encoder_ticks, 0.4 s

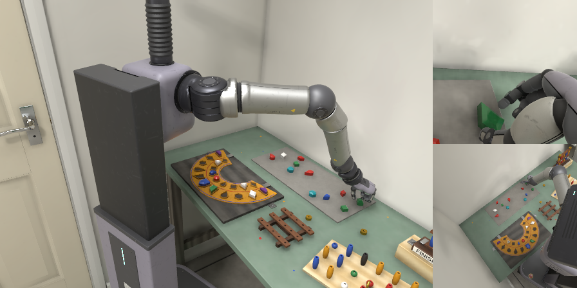R joints 99 55 14 73 37 22 -28, 488 -508 792, 24 9 -97, 39 -92 1, 18, tips 13 18 104, 13 60 105, 5 36 62, -8 34 55. Torso joints 831. Base. Camera -570 -684 1527, 69 54 -49, 62 -78 1
3171,2669,2204,2876,2463,2303,1733,18,13,18,104,13,60,105,5,36,62,-8,34,55,831,0,0,2048

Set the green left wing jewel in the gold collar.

3135,2662,2225,2853,2450,2299,1752,7,13,26,104,13,52,105,5,37,62,-8,34,55,831,0,0,2048
